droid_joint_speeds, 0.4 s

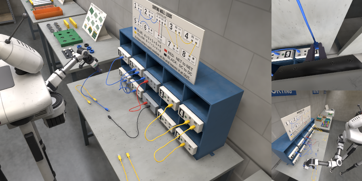R joints -90 76 64 77 -75 -81 11, 694 512 155, 50 7 -87, -14 99 -1, 14. Torso joints 608. Base. Camera 176 -976 1173, 39 68 -62, 87 -50 0

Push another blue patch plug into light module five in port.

[0.47, 0.03, 0.04, -0.75, -0.08, 0.24, 0.51, 1.00, -0.001, 0.000, 0.000, 0.000]
